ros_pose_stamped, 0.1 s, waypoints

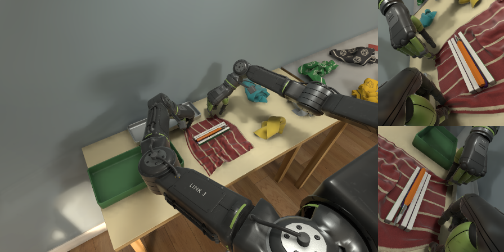R 623 -59 812, 0 6 -100, 11 99 6, 19, tips 15 23 124, 15 70 125, 6 44 74, -10 40 66, -22 39 60. L 623 97 809, 9 0 -100, -17 98 -1, 0, tips 16 -40 123, 17 -54 124, 7 -45 63, -10 -43 56, -22 -42 51. Base. Camera 53 390 1515, 59 -32 -74, -50 -87 -2
right_pose: {position: {x: 0.6229, y: -0.0595, z: 0.8120}, orientation: {x: 0.054, y: 0.998, z: 0.032, w: 0.000}}
right_gripper: {position: 0.0193}
right_thumb: {thumb_x: 0.0149, thumb_y: 0.0228, thumb_z: 0.1242}
right_index: {index_x: 0.0152, index_y: 0.0705, index_z: 0.1254}
right_middle: {middle_x: 0.0058, middle_y: 0.0438, middle_z: 0.0740}
right_ring: {ring_x: -0.0100, ring_y: 0.0401, ring_z: 0.0659}
right_little: {little_x: -0.0216, little_y: 0.0387, little_z: 0.0599}
left_pose: {position: {x: 0.6225, y: 0.0967, z: 0.8090}, orientation: {x: -0.087, y: 0.995, z: -0.001, w: 0.044}}
left_gripper: {position: 0.0000}
left_thumb: {thumb_x: 0.0158, thumb_y: -0.0399, thumb_z: 0.1231}
left_index: {index_x: 0.0168, index_y: -0.0545, index_z: 0.1238}
left_middle: {middle_x: 0.0066, middle_y: -0.0447, middle_z: 0.0629}
left_ring: {ring_x: -0.0099, ring_y: -0.0428, ring_z: 0.0556}
left_little: {little_x: -0.0216, little_y: -0.0420, little_z: 0.0507}
base: {forward: 0.0000, left: 0.0000, turn_left: 0.000}

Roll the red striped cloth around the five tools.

right_pose: {position: {x: 0.6226, y: -0.0589, z: 0.8117}, orientation: {x: 0.057, y: 0.998, z: 0.030, w: 0.003}}
right_index: {index_x: 0.0153, index_y: 0.0707, index_z: 0.1254}
right_middle: {middle_x: 0.0057, middle_y: 0.0437, middle_z: 0.0740}
right_little: {little_x: -0.0213, little_y: 0.0387, little_z: 0.0600}
left_pose: {position: {x: 0.6224, y: 0.0968, z: 0.8092}, orientation: {x: -0.087, y: 0.995, z: -0.001, w: 0.042}}
left_gripper: {position: 0.0001}
left_thumb: {thumb_x: 0.0158, thumb_y: -0.0468, thumb_z: 0.1209}
left_index: {index_x: 0.0170, index_y: -0.0483, index_z: 0.1216}
left_middle: {middle_x: 0.0066, middle_y: -0.0445, middle_z: 0.0630}
left_ring: {ring_x: -0.0100, ring_y: -0.0430, ring_z: 0.0553}
left_little: {little_x: -0.0212, little_y: -0.0420, little_z: 0.0507}
base: {forward: 0.0002, left: -0.0008, turn_left: 0.000}
